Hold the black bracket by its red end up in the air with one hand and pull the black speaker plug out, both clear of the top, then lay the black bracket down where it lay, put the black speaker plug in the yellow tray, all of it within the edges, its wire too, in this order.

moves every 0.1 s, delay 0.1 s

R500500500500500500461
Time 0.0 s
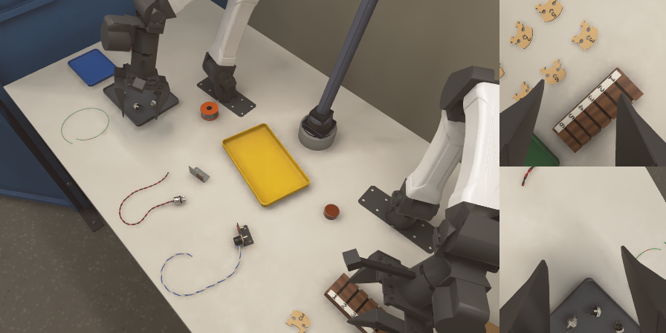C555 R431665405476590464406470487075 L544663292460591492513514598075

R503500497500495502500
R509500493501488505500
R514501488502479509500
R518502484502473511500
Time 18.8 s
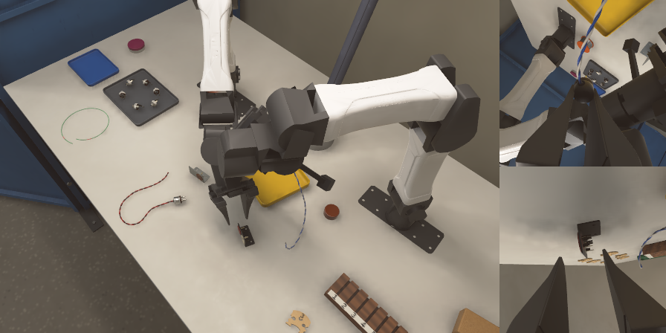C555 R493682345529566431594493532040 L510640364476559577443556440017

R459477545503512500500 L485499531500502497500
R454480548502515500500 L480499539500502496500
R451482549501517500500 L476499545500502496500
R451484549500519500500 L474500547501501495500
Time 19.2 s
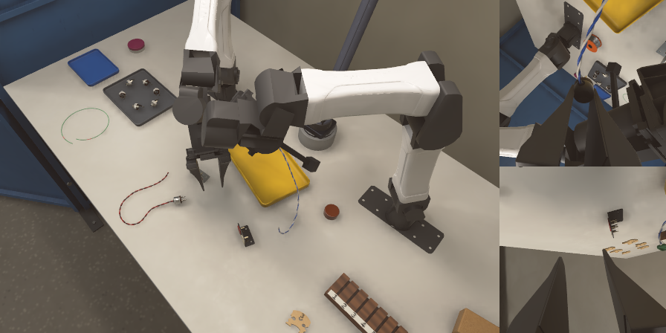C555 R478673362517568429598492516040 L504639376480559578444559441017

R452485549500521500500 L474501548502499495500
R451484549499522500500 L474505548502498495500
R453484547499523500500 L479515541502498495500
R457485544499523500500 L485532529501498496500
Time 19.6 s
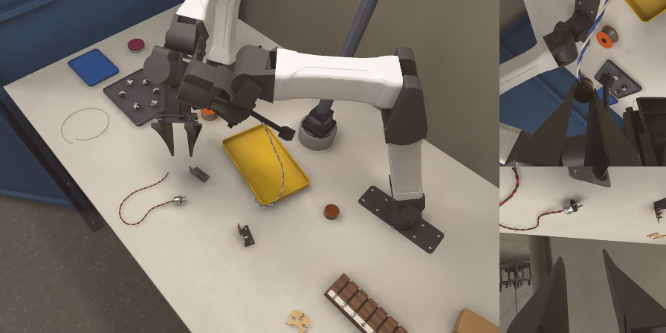C555 R457666382494567426599493486040 L493641395483558580449564443017

R464488539499521500500 L491546518
R471490532500518500500 L494554512
R481493522500512500500 L496556509
R490496512 L498555506
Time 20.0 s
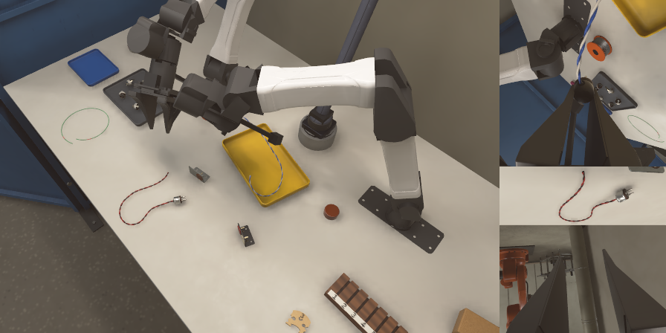C555 R445662394477566429593493464040 L490659401483558580451565442017

R496498505500503500500 L499553505
L499548504
R500500500 L499540504500500500500
L499533504
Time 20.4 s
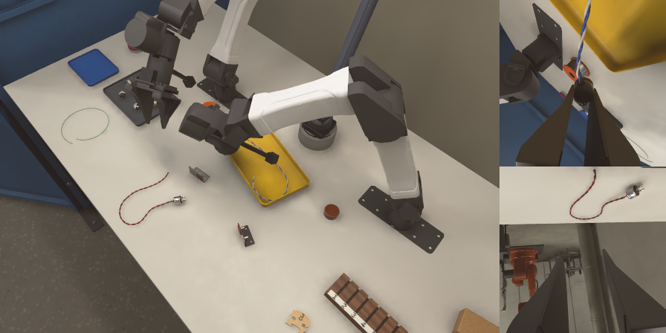C555 R444662395475566429592493461040 L490677403483558580450565442017

L499523503
L499512502500500500500
L500504501
hold
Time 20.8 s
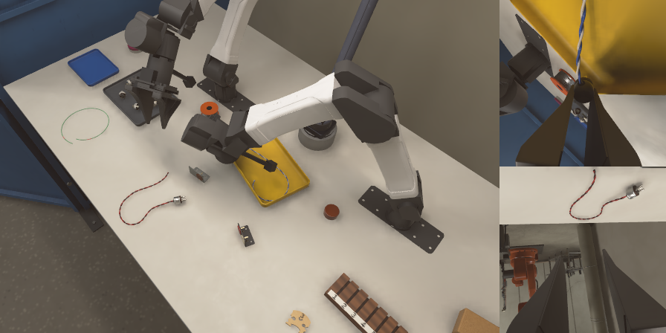C555 R444662395475566429592493461040 L489683404483558580450565442017

hold
L495502501
L491503502
L490505502
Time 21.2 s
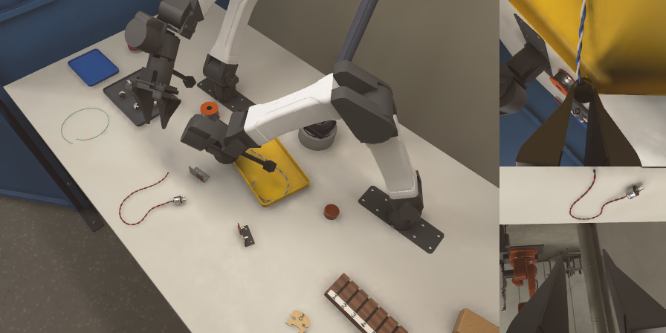C555 R444662395475566429592493461040 L488683404483558580450565442017

L492506501
L495507501
L497507501
hold
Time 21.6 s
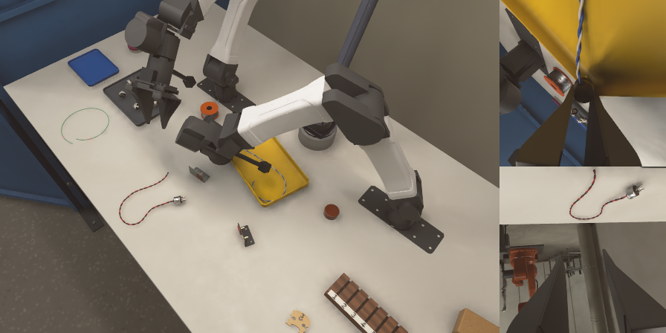C555 R444662395475566429592493461040 L486686404483558580450565443017

hold
hold
L507501499499497501500
L513500498499494501500
L514502498499494500500
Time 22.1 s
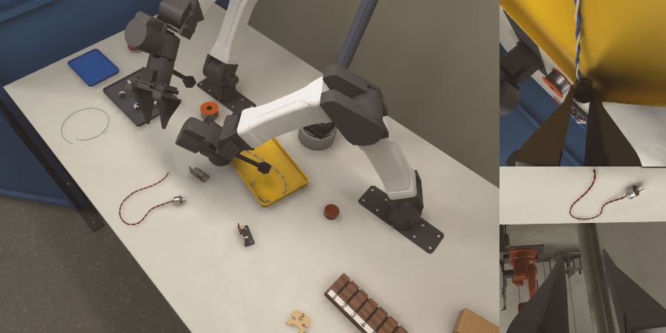C555 R444662395475566429592493461040 L486686404482558580451565442017

L509504499
hold
L502502500
hold
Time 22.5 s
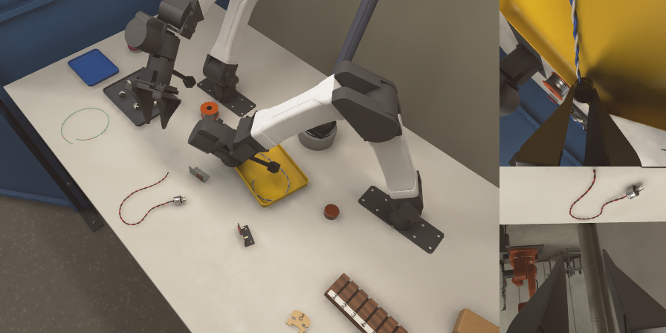C555 R444662395475566429592493461040 L490687404478558579453564439017

hold
L502502499499500499510
hold
L502501500
hold
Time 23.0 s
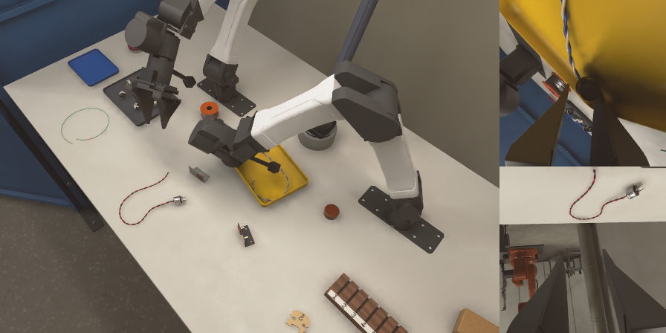C555 R444662395475566429592493461040 L490687404478558578454564439027

hold
hold
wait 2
L502497496
L503491490
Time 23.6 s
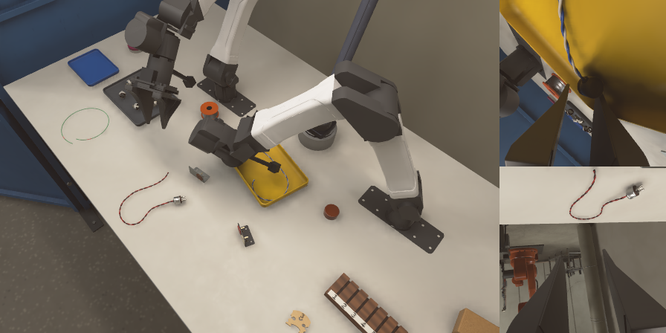C555 R444662395475566429592493461040 L490687404478558578454564439027

L505482484
L506474479
L507465477
L506459477
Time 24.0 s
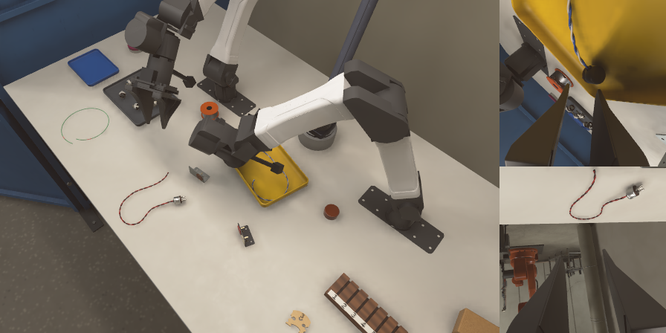C555 R444662395475566429592493461040 L492681398478559578454564439027

L506456478
L506456480
L506459483
L505466486
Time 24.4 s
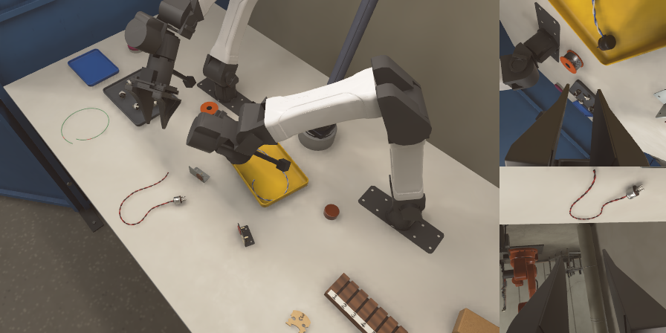C555 R444662395475566429592493461040 L494666390479559578454564439027

L503476490
hold
L500495498
hold
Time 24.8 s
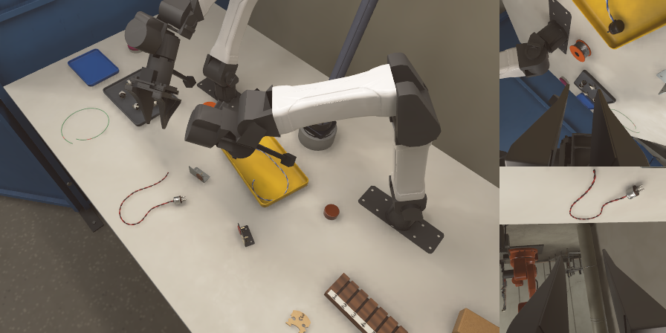C555 R444662395475566429592493461040 L495657386479559578454564439027

hold
hold
hold
hold
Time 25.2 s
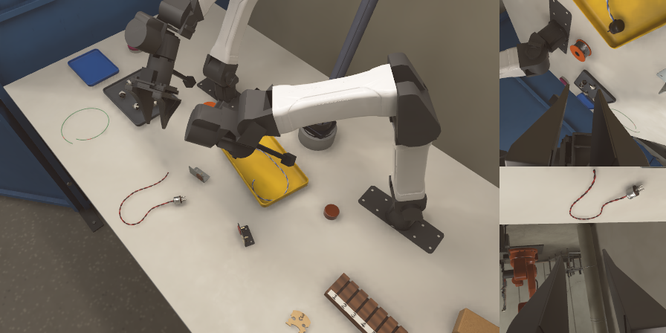C555 R444662395475566429592493461040 L495657386478559578454564439027

hold
hold
hold
hold
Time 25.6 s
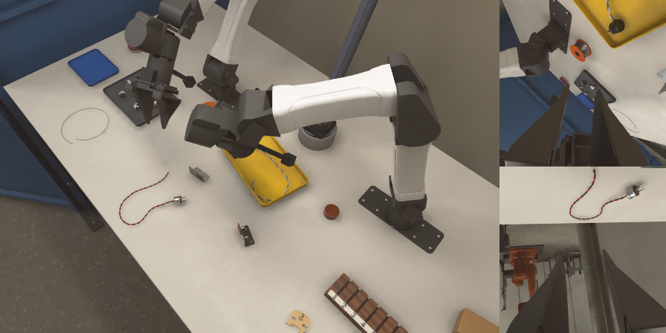C555 R444662395475566429592493461040 L495657386478559578454564439027

done
